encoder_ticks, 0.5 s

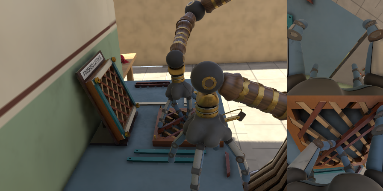R joints 19 67 -110 92 71 -69 -55, 554 61 57, -9 6 -99, -69 72 11, 6, tips 0 -11 178, 136 1 166, 0 15 179, -141 1 162. L joints 96 35 -77 112 38 -115 -24, 479 562 169, 0 0 -100, -94 34 0, 195, tips 0 110 179, 110 0 179, 0 -110 179, -110 0 179. Torso joints 510. Base. Camera 527 1216 713, 16 -89 -42, -99 -14 -9
2261,2813,796,3089,2861,1257,1420,6,0,-11,178,136,1,166,0,15,179,-141,1,162,3141,2448,1177,3318,2481,738,1779,195,0,110,179,110,0,179,0,-110,179,-110,0,179,510,0,0,2048

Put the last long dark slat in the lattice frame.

2256,2807,787,3075,2858,1270,1416,0,0,1,170,136,1,166,0,1,171,-141,1,162,3141,2448,1176,3318,2481,738,1779,195,0,110,179,110,0,179,0,-110,179,-110,0,179,510,0,0,2048
